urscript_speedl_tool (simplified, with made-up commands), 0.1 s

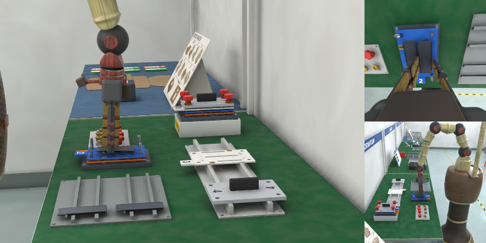R -203 415 1585, -8 100 4, 11 5 -99, 37. Base. Camera 1277, -1 22 97, 100 2 0

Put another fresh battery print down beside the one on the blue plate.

speedl(in_tool([0.000, 0.002, 0.023, 0.00, 0.00, 0.00]), a=5)
rq_move(198)
set_base([0.000, 0.000, 0.00])
